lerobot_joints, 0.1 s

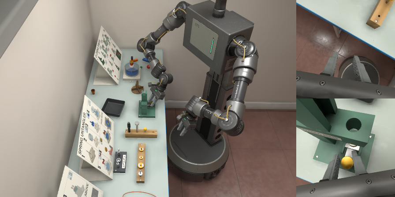R joints 33 30 -89 112 -17 -84 -71, 393 -131 46, 53 -4 -85, -7 -100 0, 30. L joints 57 39 -99 122 -63 -55 144, 389 204 94, 34 -9 -94, -27 -96 0, 36. Torso joints 856. Base. Camera 1102 979 1404, -37 -60 -71, -85 52 1
{"right_j1.pos": 32.9, "right_j2.pos": 30.0, "right_j3.pos": -88.9, "right_j4.pos": 112.1, "right_j5.pos": -16.6, "right_j6.pos": -83.9, "right_j7.pos": -71.1, "right_grip.pos": 27, "left_j1.pos": 56.9, "left_j2.pos": 39.1, "left_j3.pos": -98.6, "left_j4.pos": 122.2, "left_j5.pos": -63.1, "left_j6.pos": -55.3, "left_j7.pos": 144.3, "left_grip.pos": 32, "t1.pos": 856.4, "forward.pos": 0.0, "left.pos": 0.0, "turn_left.pos": 0.0}

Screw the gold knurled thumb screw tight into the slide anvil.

{"right_j1.pos": 34.5, "right_j2.pos": 29.6, "right_j3.pos": -92.9, "right_j4.pos": 113.2, "right_j5.pos": -15.8, "right_j6.pos": -85.4, "right_j7.pos": -68.4, "right_grip.pos": 27, "left_j1.pos": 56.9, "left_j2.pos": 39.2, "left_j3.pos": -98.6, "left_j4.pos": 122.3, "left_j5.pos": -63.0, "left_j6.pos": -55.3, "left_j7.pos": 144.2, "left_grip.pos": 32, "t1.pos": 856.4, "forward.pos": 0.0, "left.pos": 0.0, "turn_left.pos": 0.0}
